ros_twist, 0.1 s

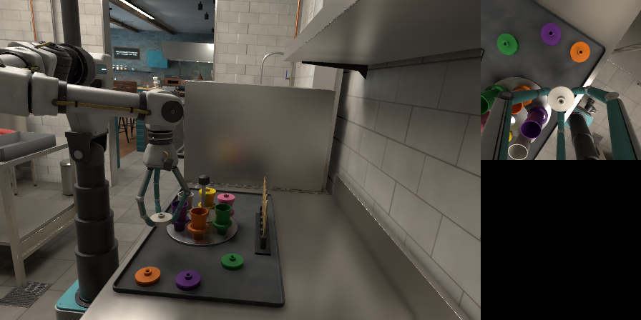R 402 -352 102, 0 0 -100, -100 -2 0, 51, tips 0 -31 199, 27 16 199, -28 17 199. Base. Camera 639 -1027 462, -6 96 -26, 100 8 6

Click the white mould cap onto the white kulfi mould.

twist: {linear: {x: -0.028, y: 0.204, z: 0.105}, angular: {x: 0.00, y: 0.00, z: 0.00}}
gripper: {position: 0.036}
thumb: {thumb_x: 0.000, thumb_y: 0.000, thumb_z: 0.000}
index: {index_x: 0.000, index_y: 0.000, index_z: 0.000}
middle: {middle_x: 0.000, middle_y: 0.000, middle_z: 0.000}
cmd_vel: {linear: {x: 0.000, y: 0.000}, angular: {z: 0.00}}
